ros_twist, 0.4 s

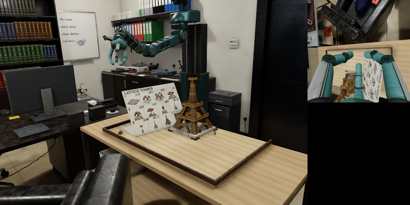R 773 122 474, 42 28 -86, -51 -72 -48, 33, tips 0 -25 152, 21 12 153, -21 12 152. Base. Camera 1550 1258 594, -66 -71 -26, -73 69 -4

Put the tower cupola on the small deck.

twist: {linear: {x: 0.000, y: 0.000, z: -0.106}, angular: {x: 0.00, y: 0.00, z: 0.00}}
gripper: {position: 0.033}
thumb: {thumb_x: 0.000, thumb_y: 0.000, thumb_z: 0.000}
index: {index_x: 0.000, index_y: 0.000, index_z: 0.000}
middle: {middle_x: 0.000, middle_y: 0.000, middle_z: 0.000}
cmd_vel: {linear: {x: 0.000, y: 0.000}, angular: {z: 0.000}}
